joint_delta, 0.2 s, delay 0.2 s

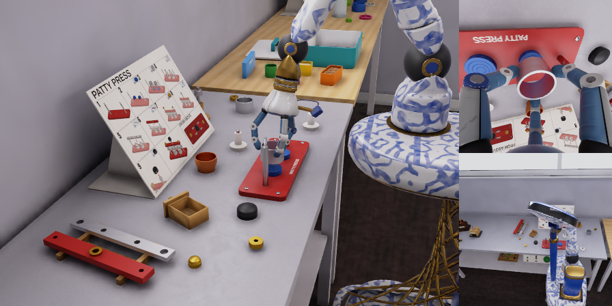R joints -13 19 10 131 22 19 -58, 405 184 82, 13 24 -96, 49 83 28, 55, tips 0 -36 146, 31 18 146, -31 17 146. Torso joints 576. Base. Camera 116 1354 669, 29 -85 -45, -95 -31 -3

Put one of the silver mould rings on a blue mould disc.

R504503505500504500495485t500509498i487493496m513493496 B500500500
